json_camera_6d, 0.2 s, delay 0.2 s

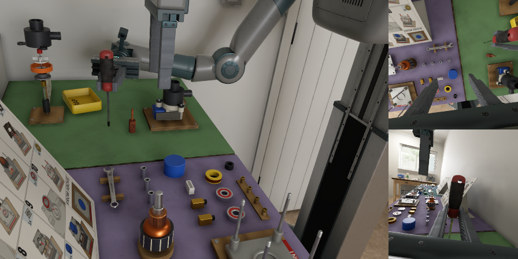R -214 -109 839, 5 49 -87, -99 -6 -9, 26. L -71 -112 689, -10 87 48, -29 -49 82, 80. Base. Camera 484, 10 -87 -48
{"right": {"position": [-0.214, -0.109, 0.839], "rotation": [0.097, -0.871, -0.481, -0.994, -0.063, -0.087], "gripper": 0.026}, "left": {"position": [-0.071, -0.112, 0.689], "rotation": [-0.952, 0.055, -0.301, -0.288, -0.492, 0.821], "gripper": 0.080}, "base": [0.000, 0.000, 0.000]}

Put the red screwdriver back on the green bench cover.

{"right": {"position": [-0.214, -0.109, 0.840], "rotation": [0.097, -0.872, -0.480, -0.994, -0.063, -0.087], "gripper": 0.000}, "left": {"position": [-0.060, -0.105, 0.683], "rotation": [-0.947, 0.064, -0.314, -0.305, -0.486, 0.819], "gripper": 0.080}, "base": [0.000, 0.000, 0.000]}
